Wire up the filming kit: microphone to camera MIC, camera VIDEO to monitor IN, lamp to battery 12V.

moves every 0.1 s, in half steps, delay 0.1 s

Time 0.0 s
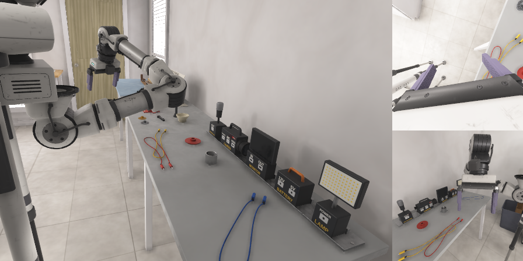C521 R406555512472593525562497578110e487542451

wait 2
R503506501497506499500
R508512504496512499500
R513520508493522498500e500500500
R516530511491530497500e502502499
R521538512490538495500e500500500
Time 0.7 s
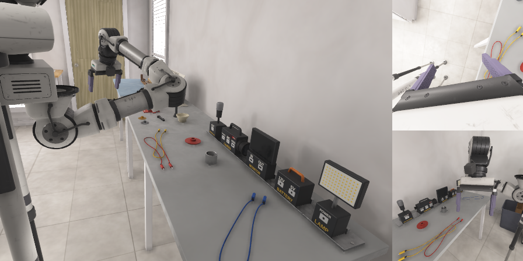C521 R407558513476594525570499571110e487541451

R527544512488546496500e499496498
R534550514487554494500e501496497
R540558514487562494500e499496498
R544562513489568491500e499496498
R549564509490572489500e499496498
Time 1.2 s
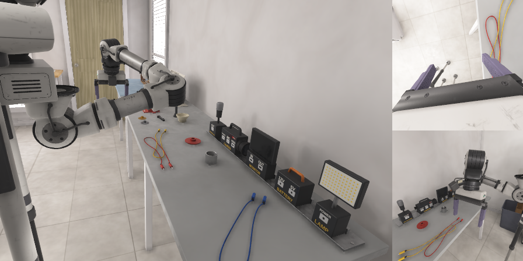C521 R416573517493598521596501527110e487541451

R555566507494576487500e499494498
R560568503497580486500e501496496
R563568500499582485500e501494496
R564566495503582484500e501496496
R567562492507580483500e501494496
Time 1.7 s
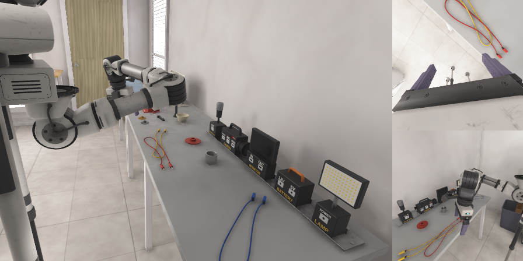C521 R431590518518597513591489459110e487540450

R568560490511578482500e501496496
R567554486513576481500
R564550483515572480500
R561544482516566480500
R559540480518560479500
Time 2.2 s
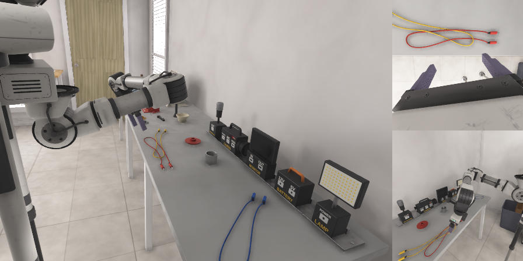C521 R446603515538592505550485415110e487539449

R554534480519554481500e499494496
R549530482517546482500e501494496
R543524483516540484500e499496498
R535520486515534487500e501498497
R529514486513526489500e501496496
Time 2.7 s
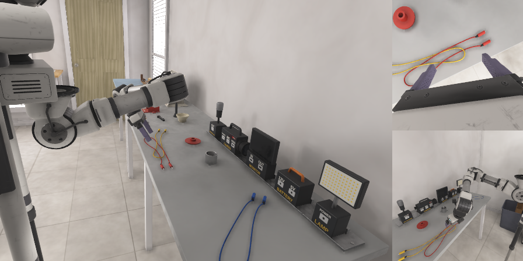C521 R460611510554584498505495400110e488538448

R520510489509518490500
R513506494506512494500
hold
hold
hold
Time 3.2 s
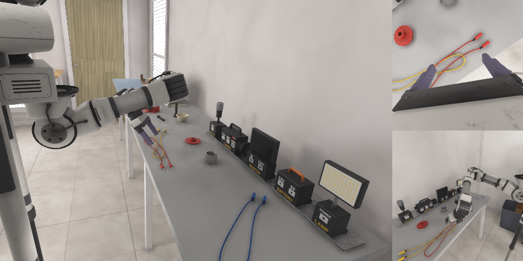C521 R463613508558582497495500400110e488538448

R503514497500500500460
R506526494500502500460
R509534490498502501460
R508534491500502500500
R508534491500504500500
R508534491500504500460
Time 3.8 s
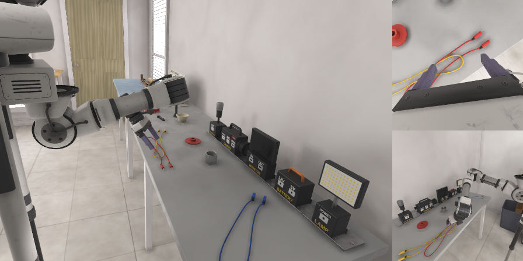C521 R465620507557582496493500400090e489542447

R508534493500502500460
R508536491500502500460
R509538490500502500466
R510540492
R511538496501502502500
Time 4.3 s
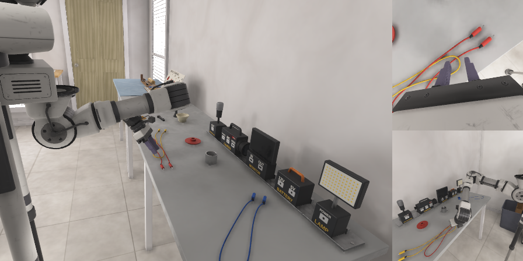C521 R467629504557582495491500400020e490547447

R508536499
R506522500500500500500
hold
R500500500
hold
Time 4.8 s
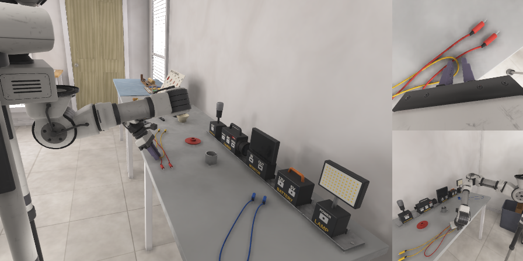C521 R468635504557582494490500400020e491550447

hold
R500500500500500500480
hold
hold
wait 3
R498490507
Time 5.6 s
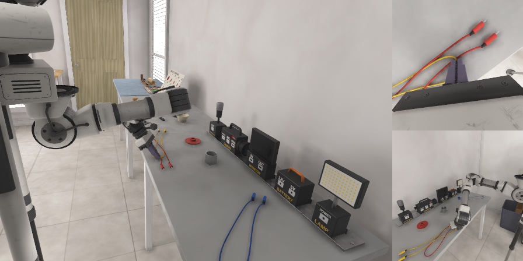C521 R468635504557582494490500400002e491550447

R496474518500496500500
R492448534500492500500
R491426549499488498500
R489406561499486498500
R486396570501486497500
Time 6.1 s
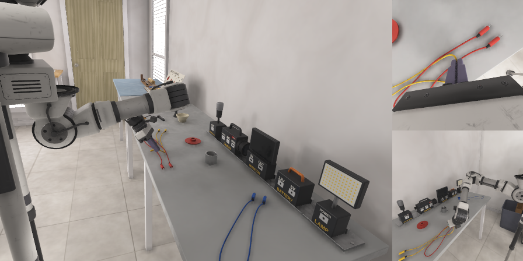C521 R467623512558582498497500400002e488543450

R486392572501484497500
R486390572501482496500
R487390570501482496500
R487388568501482497500
R490386565501482497500
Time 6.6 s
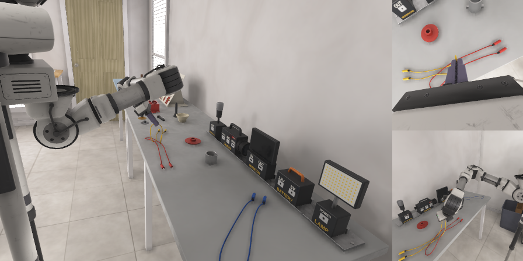C521 R463596530559580507511500401002e480530455

R489384563499482498500
R491384560501482496500
R492382558501480496500e475480519
R495380554501480496500e477486518
R496382552501480497500e472478516
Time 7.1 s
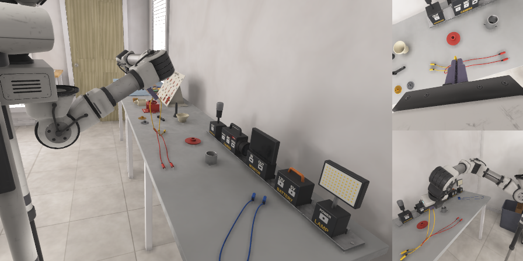C521 R461566545559579517528500404002e472522460

R496378552503480497500e466472518
R496376550503480497500e468484523
R498384545501480496500e466484524
R499396540501482496500
R499412534503484497500
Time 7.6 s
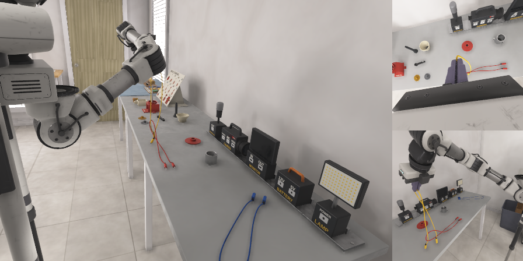C521 R460539557557578526543500409002e465518464

R496434525503488497500e475494519
R499462515e487508519
R501488508500498500500
hold
hold
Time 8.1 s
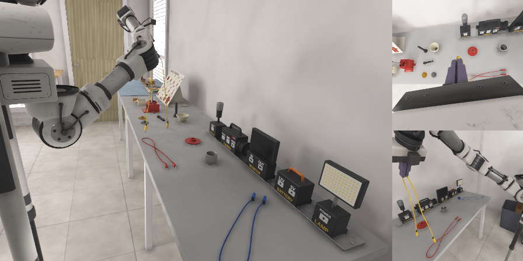C521 R460524563555577532550500414002e459516468

hold
hold
hold
hold
hold
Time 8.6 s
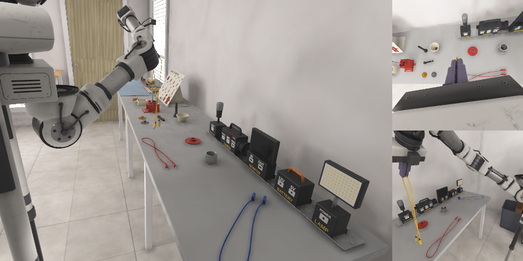C521 R460524562555577532550500414002e460516468

hold
hold
hold
hold
hold
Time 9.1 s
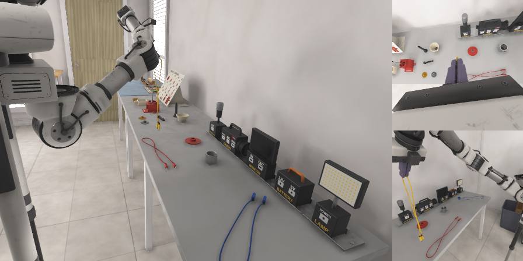C521 R460524562555577532550500414002e460516468

hold
hold
hold
hold
hold
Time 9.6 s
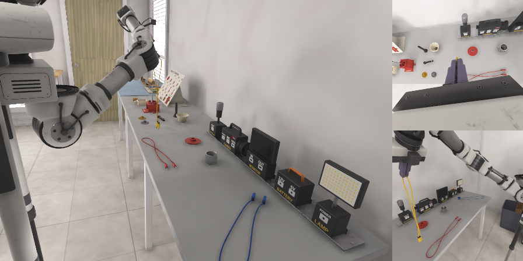C521 R460524562555577532550500414002e460516468

hold
hold
hold
hold
hold
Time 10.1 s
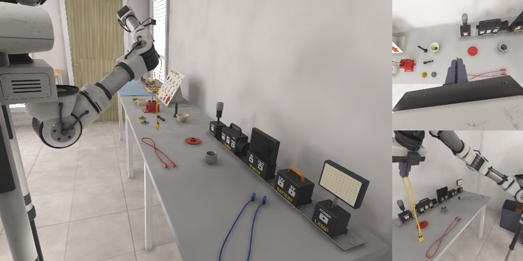C521 R460524562555577532550500414002e460516468

hold
hold
hold
hold
hold
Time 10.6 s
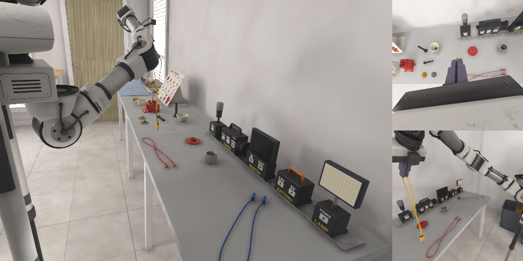C521 R460524562555577532550500414002e460516468

hold
hold
hold
hold
hold
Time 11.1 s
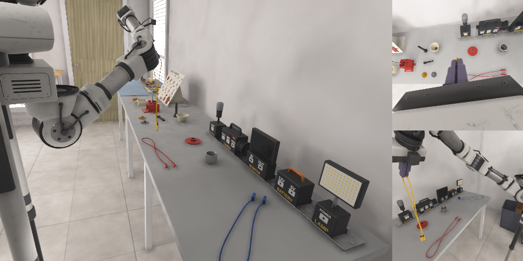C521 R460524562555577532550500414002e460516468

hold
hold
hold
hold
hold
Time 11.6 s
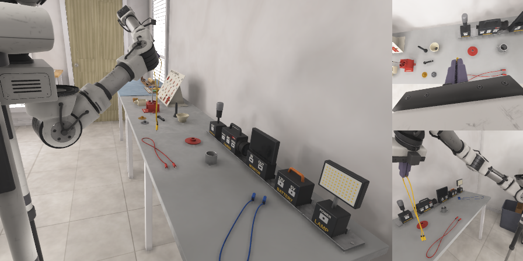C521 R460524562555577532550500414002e460516468

hold
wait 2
R509500484
R520500466500502500500
R534502444500506500500
R542504431500508500500
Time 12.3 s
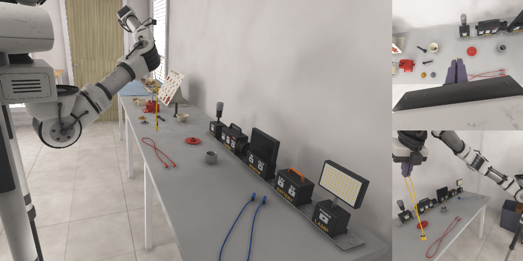C521 R462524558556577532550500413002e465515463

R553506413498510501500
R563506399498510501500
R568506389498512501500e562508408
R569506386500512500500e557514405
R569506386498512501500e551516401
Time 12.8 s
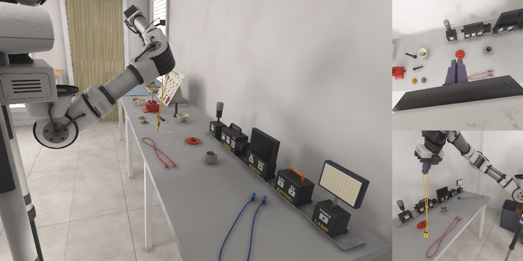C521 R477526534558576527542500409002e480517442

R571506384498512501500e544516399
R571504384498514501500e537518397
R571506384498514501500e531522397
R569508384498512501500e519516388
R567512385500512500500e506504378
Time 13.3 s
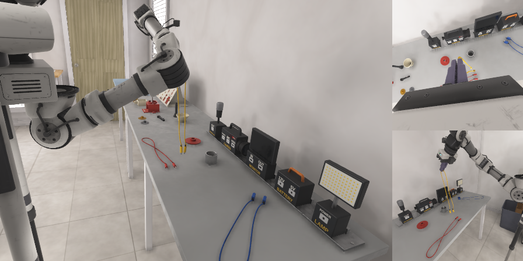C521 R495527505561577521532500405002e489521415

R564520384500514500500e500510380
R560530383499516503500e492512380
R554544385499516503500e483516381
R546554385499516503500
R537566391499516503500e471524389
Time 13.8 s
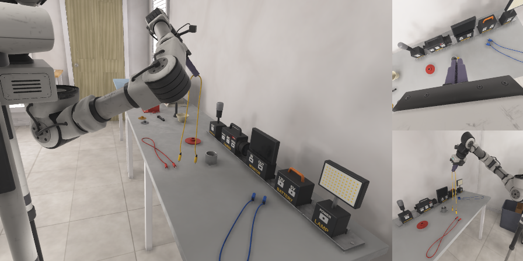C521 R510534476563577513520500402002e488525384

R530576395499518503500e465524396
R523586399499520503500
R516592404499518504500e471548415
R513596407499518504500e455528416
R511600408499518504500e450526420
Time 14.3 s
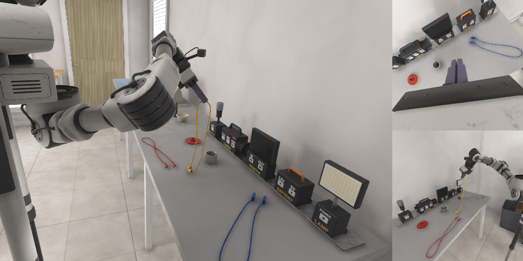C521 R517555450562579503505500400002e479534360

R509600408499518504500
R508600411500518506500
R509600413499518504500
R509600415499518504500
R508598417501516504500
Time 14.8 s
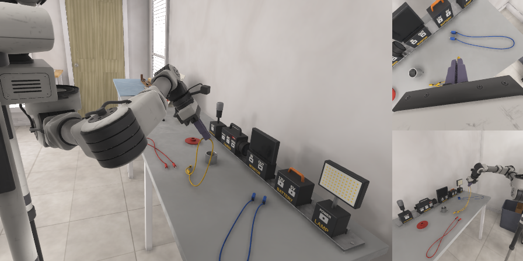C521 R519578429559581494490500400002e470544345

R507596420501516504500
R506596422499516503500
R507596426499514503500
R507596428501514502500
R506596430501514504500
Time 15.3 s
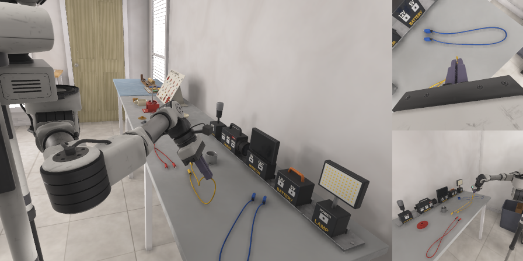C521 R522605408555582486476500403002e455561332

R505594433501512502500
R504590437501510502500
R505580446501510502500
R504568454501510502500
R503550465
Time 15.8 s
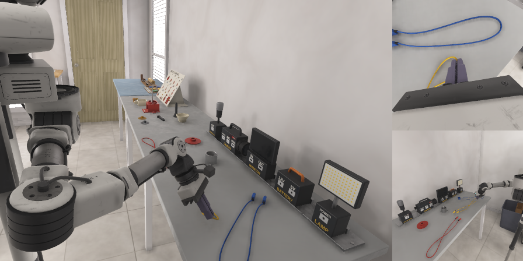C521 R523628392552584481466500406002e445571327

R502534474500504500500
R502516487
R501506496
hold
hold
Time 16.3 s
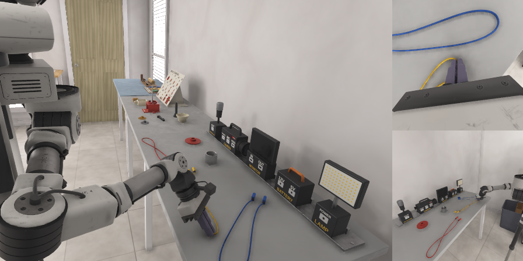C521 R524634388551584480463500407002e443574326

hold
R500500500500500500529
hold
hold
hold
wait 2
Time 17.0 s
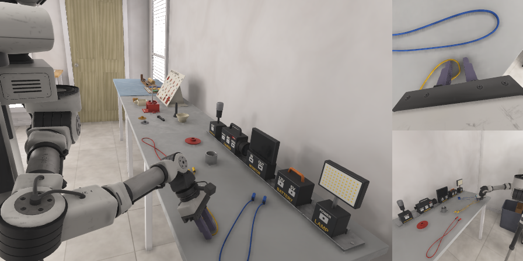C521 R524634388551584480463500407031e443574326

R500488500
R500470500
R502444506500504500500
R503420514500508500500
R507410527500516500500e548452518
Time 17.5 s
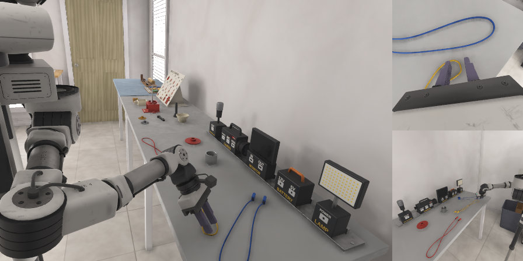C521 R524624389551584479461500408031e445569327

R510414541500524500500
R511430545500526500500
R508450535500522500500
R504470520500514500500
R503486508
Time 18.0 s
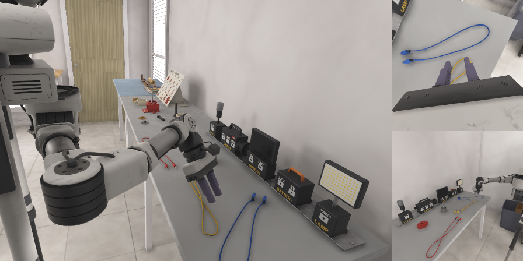C521 R526608398546584470445500416031e460561335

hold
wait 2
B500503500
B501508500
B501514500
B502519500
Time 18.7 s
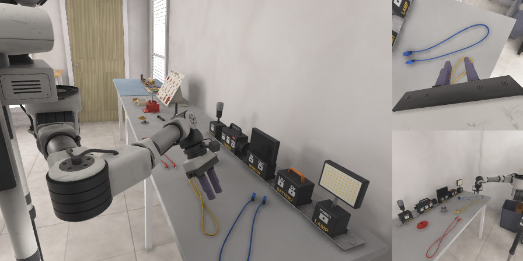C521 R525608398545584470445500417031e459561336

B502525500
B503530500
B503534500
B504538500
B504541500
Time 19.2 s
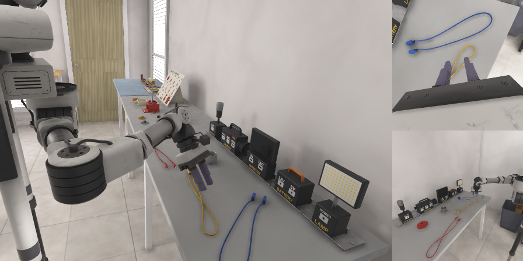C521 R517608412545584470445500417031e451561350

B505543500
B504544500
B504545500
B504546500
B505545500
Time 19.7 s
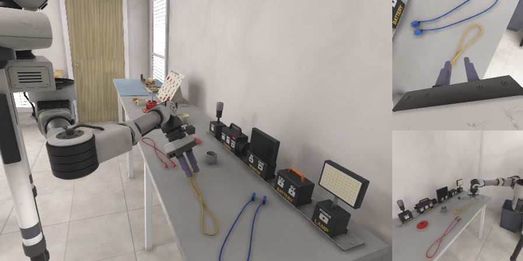C521 R508608429545584470445500417031e442561366

B505543500
B504541500
B503538500
B503534500
B503529500
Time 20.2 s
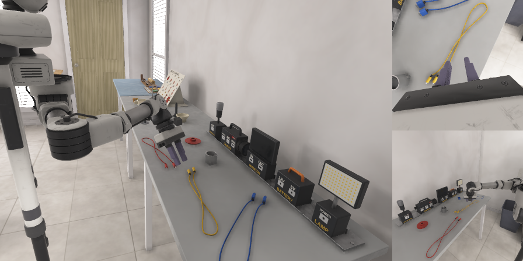C521 R496608449546584470445500417031e429561388

B503525500
B502520500
B501514500
B501508500
hold
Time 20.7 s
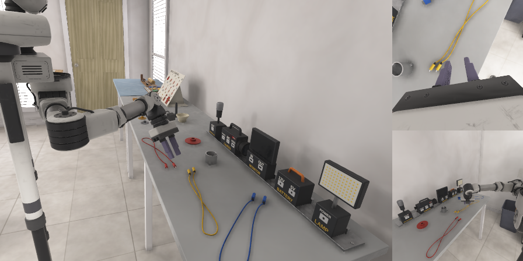C521 R490608459546584470445500417031e425561396

hold
hold
hold
hold
hold
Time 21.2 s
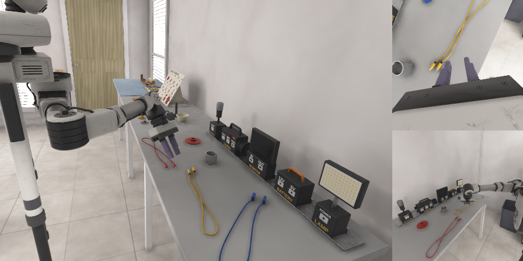C521 R490608459546584470445500417031e425561396

R495506516500504500500e517482513
R487510536500508500500e535460528
R479514562500520500500e560430552
R473516577500530500500e577414580
R470512586500542500500e590418605
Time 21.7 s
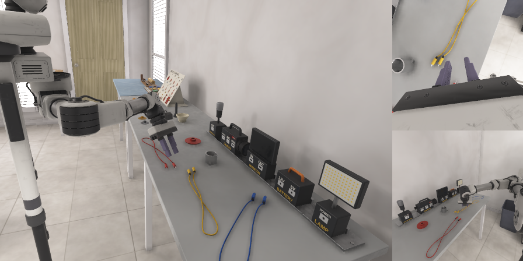C521 R486610469541584464435500424031e435549406

R467508585502550499500e585436615
R468508580502556499500e574456614
R472512573502556499500e562484604
R475530559500550500500e550498587
R480546541500542500500e537508568
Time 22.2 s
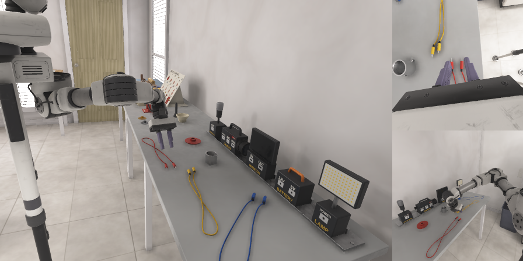C521 R479614488521584450408500461031e453540433

R488548521502526499500e522514539
R496538506502512499500
R499522498
hold
R500502500500500500500
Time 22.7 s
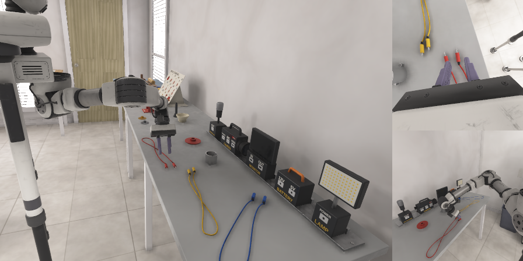C521 R477622491515584448404500472031e456542438

hold
hold
R504514492500502500500
R506530487500504500500
R508546480500504500500
R508552478500504500500
